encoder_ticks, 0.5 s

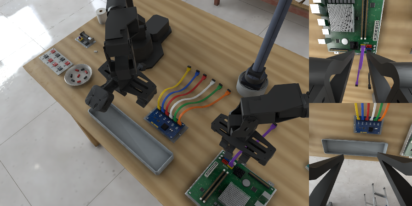R joints 41 8 82 -1 93 42, 359 -217 214, -2 -5 -100, 3 100 -5, 66. L joints 59 25 76 -4 80 -131, 316 73 114, 5 6 -100, -18 -98 -7, 23. Camera 608 101 767, -40 -39 -83, -57 81 -11
2513,2141,2977,2035,3105,2532,66,2720,2335,2910,1998,2960,561,23

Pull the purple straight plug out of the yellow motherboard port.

2513,2141,2977,2035,3105,2532,66,2707,2354,2973,2040,2868,553,23
